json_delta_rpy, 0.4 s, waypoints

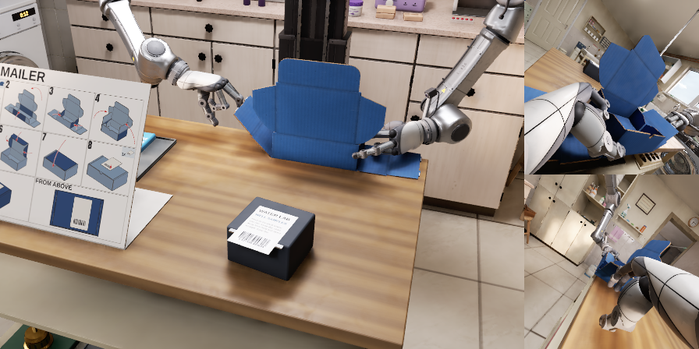R 498 -98 848, 1 42 -91, 3 91 42, 56, tips 13 15 134, 25 86 136, 7 87 135, -10 43 72. L 492 240 842, -4 -97 -23, -99 7 -12, 76, tips 12 -8 135, 22 -45 69, 4 -155 119, -11 -43 71. Base. Camera 1655 338 1410, -82 -24 -51, -29 96 1

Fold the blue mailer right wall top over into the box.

{"right": {"position": {"x": 4.9, "y": 34.6, "z": 34.6}, "rotation": {"roll": 0.0, "pitch": 0.1, "yaw": -0.1}, "thumb": {"thumb_x": -0.2, "thumb_y": -0.5, "thumb_z": 0.0}, "index": {"index_x": 0.9, "index_y": 0.7, "index_z": -0.2}, "middle": {"middle_x": -0.2, "middle_y": 0.6, "middle_z": 0.0}, "ring": {"ring_x": -0.4, "ring_y": -0.7, "ring_z": 0.6}}, "left": {"position": {"x": -0.4, "y": 0.9, "z": -0.5}, "rotation": {"roll": 0.0, "pitch": -0.4, "yaw": -0.2}, "grip": 0.59, "thumb": {"thumb_x": 1.5, "thumb_y": -9.7, "thumb_z": 0.0}, "index": {"index_x": 0.1, "index_y": 0.5, "index_z": 0.5}, "middle": {"middle_x": 0.0, "middle_y": 6.5, "middle_z": 5.1}, "ring": {"ring_x": 0.0, "ring_y": 0.0, "ring_z": -0.1}}, "base": {"forward": 0.1, "left": 0.0, "turn_left": 0.0}}
